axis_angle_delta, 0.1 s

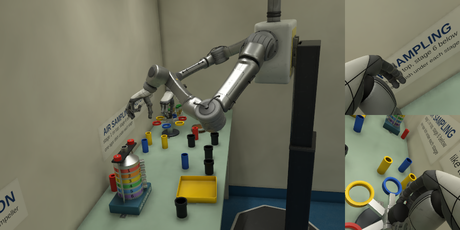R 696 -51 956, 0 -1 -100, 16 99 -1, 29, tips 15 29 134, 26 75 135, 6 73 135, -11 43 65. L 600 416 1122, 0 0 -100, -97 -24 0, 72, tips 11 -7 134, 26 -95 135, 7 -95 135, -11 -43 71. Base. Camera -152 1537 1589, 43 -84 -33, -90 -43 -8

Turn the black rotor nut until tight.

right position: -0.2 0.0 0.0; rotation: 0.02 0.00 -1.00 18.5; gripper: 1.5; thumb: 0.1 2.1 -0.6; index: -0.1 -1.1 -0.3; middle: 0.1 -1.0 -0.3; ring: 0.0 0.1 -0.2
left position: 0.0 0.1 -0.1; rotation: -0.76 0.59 0.26 0.1; gripper: 7.2; thumb: 0.0 0.0 0.0; index: 0.0 0.0 0.0; middle: 0.0 0.0 0.0; ring: 0.0 -0.1 0.0
